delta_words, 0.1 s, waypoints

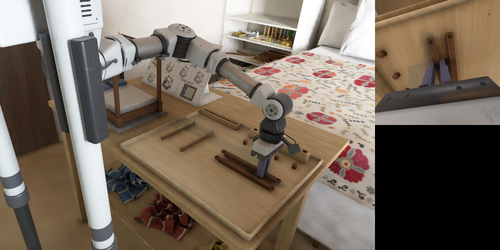R 262 543 694, 0 100 0, -70 0 -72, 13. Base. Camera 571, 2 49 87, 100 -5 0

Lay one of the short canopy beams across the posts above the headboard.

R left 16 up 36 away 16 tipaway 0 close 7 B500500500
